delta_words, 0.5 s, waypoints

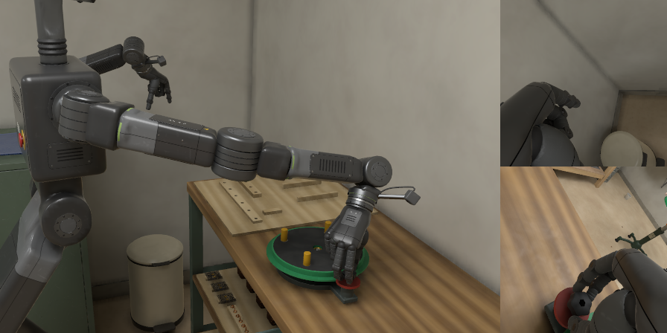R 229 599 977, 0 100 0, -56 0 -83, 25, tips 14 27 124, 25 68 125, 4 66 125, -11 43 56, -22 42 51. L -311 447 1828, 0 100 0, -49 0 -87, 72, tips 15 12 123, 16 -106 124, 6 -44 74, -10 -40 66, -21 -39 59. Base. Camera 668, 1 35 94, 100 -3 0

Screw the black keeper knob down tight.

R near 2 ccw 42 open 10t501495500i499504500m501506500r500498507l501498506 L up 1 near 1t500500501i499499500m500500500r500500500l500500500 B500500500
